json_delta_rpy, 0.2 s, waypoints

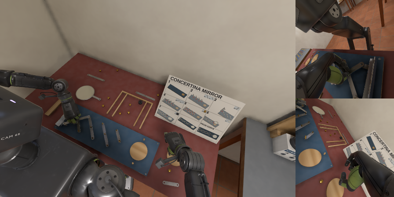R 290 -354 159, 0 1 -100, 81 58 1, 10, tips 18 29 106, 18 65 108, 6 43 74, -10 40 66, -21 39 60. L 227 201 53, -1 -4 -100, 69 72 -3, 1, tips 15 -39 123, 23 -53 124, 6 -56 125, -10 -43 56, -22 -42 51. Base. Camera 77 -300 838, 52 18 -84, 41 -91 6

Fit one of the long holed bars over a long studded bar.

{"right": {"position": {"x": -0.2, "y": 0.0, "z": 0.0}, "grip": 0.12, "thumb": {"thumb_x": -0.1, "thumb_y": -0.1, "thumb_z": 0.0}, "index": {"index_x": 0.0, "index_y": -0.1, "index_z": -0.1}, "middle": {"middle_x": 0.0, "middle_y": 0.1, "middle_z": 0.2}, "little": {"little_x": 0.3, "little_y": 0.0, "little_z": 0.1}}, "left": {"position": {"x": 0.1, "y": 0.0, "z": -5.3}, "rotation": {"roll": 0.3, "pitch": 0.3, "yaw": 0.1}, "grip": 0.00, "thumb": {"thumb_x": 1.1, "thumb_y": -5.0, "thumb_z": -1.8}, "index": {"index_x": -0.5, "index_y": 2.4, "index_z": -0.9}, "middle": {"middle_x": -0.1, "middle_y": 3.0, "middle_z": -1.4}, "ring": {"ring_x": 0.0, "ring_y": 0.3, "ring_z": -0.1}, "little": {"little_x": 1.0, "little_y": 1.6, "little_z": 1.5}}, "base": {"forward": -0.1, "left": 0.2, "turn_left": 0.0}}
